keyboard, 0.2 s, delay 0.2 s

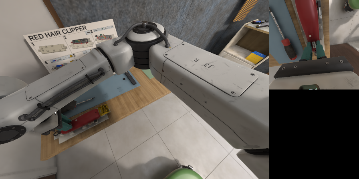R -285 397 101, 0 100 0, 50 0 -87, 19. Base. Head -28 54. Camera 1302, 0 81 58, 100 0 0

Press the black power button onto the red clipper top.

> d22 r9 w31 z8
